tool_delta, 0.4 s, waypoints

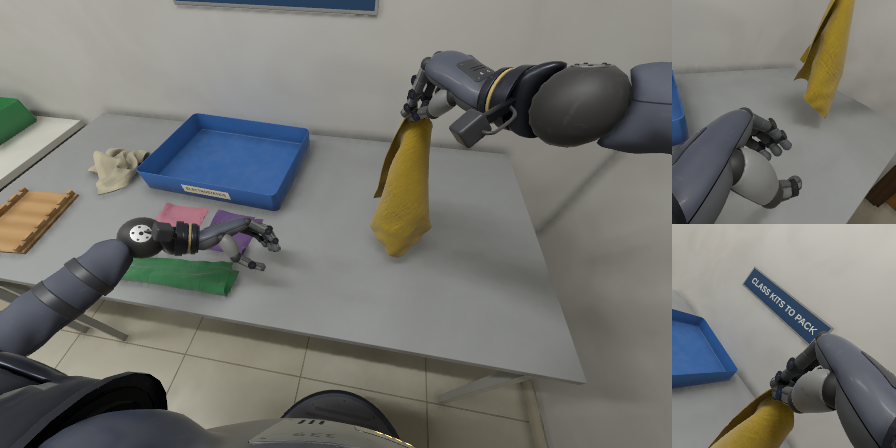R 122 233 414, -27 82 51, -38 -58 72, 0, tips 14 40 125, 22 48 125, 4 51 126, -13 47 122, -28 49 109. L -146 494 300, 71 63 -31, -50 13 -86, 34, tips 15 -22 124, 21 -71 125, 4 -71 125, -13 -71 122, -28 -74 109. Base. Head 10 52. Camera 642, 0 79 61, 100 0 0

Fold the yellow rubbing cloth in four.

R499502498500500500500t503522492i498491496m500493497r500501500l500500500 L500500500500500500501t500500500i500500500m500500500r500500500l500500500 B500500500 E500500
